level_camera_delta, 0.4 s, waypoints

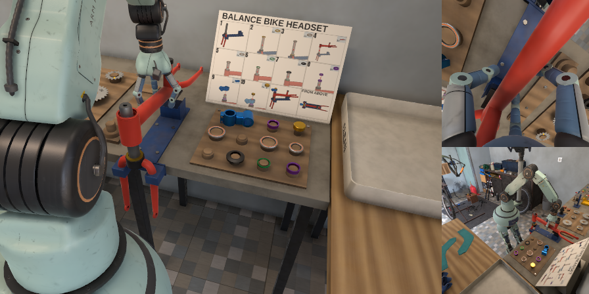R -161 500 765, 3 99 -11, -97 6 24, 62, tips 0 -39 146, 34 19 146, -34 20 146. Base. Camera 598, 2 66 75, 100 -4 0

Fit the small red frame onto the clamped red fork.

R500460490500500500494t500501500i498499500m502499500
